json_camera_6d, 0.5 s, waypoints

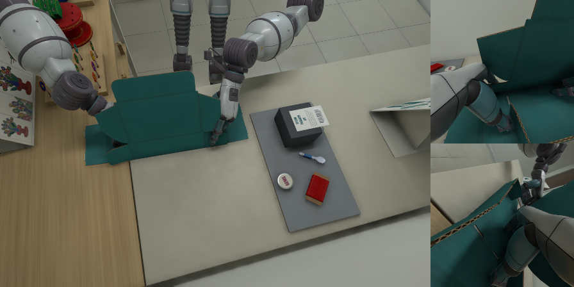R -252 -2 857, 14 82 56, 96 -25 12, 77, tips 20 -11 151, 22 118 156, 9 55 93. L -22 -63 873, -51 52 69, -27 -85 44, 61, tips 21 -6 156, 21 -120 155, 9 -54 85. Base. Camera 1633, 4 -40 -92
{"right": {"position": [-0.252, -0.002, 0.857], "rotation": [-0.239, -0.519, 0.821, 0.961, -0.247, 0.124], "gripper": 0.077, "thumb": [0.020, -0.011, 0.151], "index": [0.022, 0.118, 0.156], "middle": [0.009, 0.055, 0.093]}, "left": {"position": [-0.022, -0.063, 0.873], "rotation": [-0.821, -0.040, -0.570, -0.267, -0.855, 0.445], "gripper": 0.061, "thumb": [0.021, -0.006, 0.156], "index": [0.021, -0.120, 0.155], "middle": [0.009, -0.054, 0.085]}, "base": [0.000, 0.000, 0.000]}

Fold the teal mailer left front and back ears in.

{"right": {"position": [-0.253, 0.006, 0.870], "rotation": [-0.248, -0.533, 0.809, 0.962, -0.236, 0.139], "gripper": 0.073, "thumb": [0.026, -0.009, 0.151], "index": [0.026, 0.116, 0.157], "middle": [0.009, 0.055, 0.094]}, "left": {"position": [-0.065, -0.056, 0.880], "rotation": [-0.880, -0.055, -0.472, -0.185, -0.876, 0.447], "gripper": 0.038, "thumb": [0.022, -0.016, 0.156], "index": [0.022, -0.098, 0.157], "middle": [0.009, -0.055, 0.084]}, "base": [0.000, 0.000, -0.001]}
